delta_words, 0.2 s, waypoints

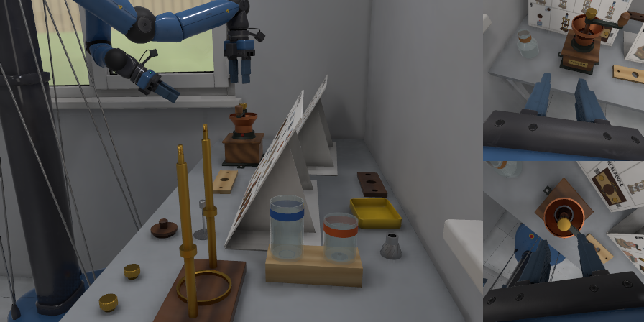R -9 119 1335, 0 100 0, 72 0 -69, 42. L -237 174 1394, 82 58 4, -2 10 -99, 38. Base. Camera 397, -1 28 96, 100 3 0

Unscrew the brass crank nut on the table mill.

R right 2 down 10 away 2 L away 1 B500500500
